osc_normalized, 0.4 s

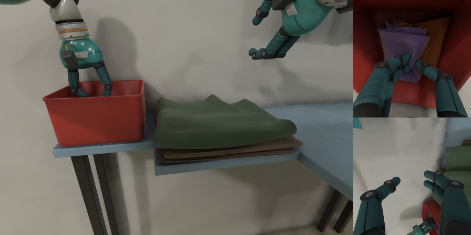R 559 -250 1005, 94 -2 -34, -34 0 -94, 49, tips 0 -34 146, 12 33 147, -12 33 147. L 627 127 853, 9 -12 -99, 0 99 -12, 2, tips 0 13 145, 12 -7 145, -12 -5 147. Base. Head -8 23. Camera 192 -14 979, 91 -14 -39, -15 -99 0

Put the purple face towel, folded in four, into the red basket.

[0.000, 0.000, 0.000, 0.000, 0.000, 0.000, 0.22, 0.000, 0.000, 0.000, 0.000, 0.000, 0.000, 0.000, 0.000, 0.000, -0.004, -0.018, -0.083, 0.020, 0.054, 0.001, 1.00, 0.000, 0.000, 0.000, 0.000, 0.000, 0.000, 0.000, 0.000, 0.000, 0.000, 0.000, 0.000, 0.000, 0.000]
